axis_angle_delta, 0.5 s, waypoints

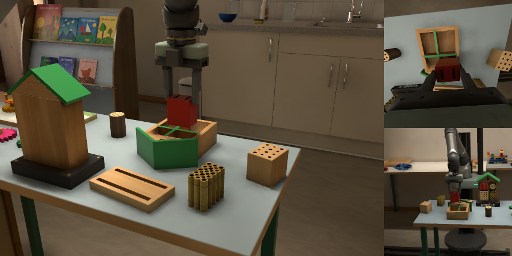R 640 9 151, 0 0 -100, 0 -100 0, 57. Camera -61 -354 376, 84 41 -36, 43 -90 0

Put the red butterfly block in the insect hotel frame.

position: -0.1 0.0 -1.2; rotation: 0.32 -0.36 -0.88 0.3; gripper: 4.7
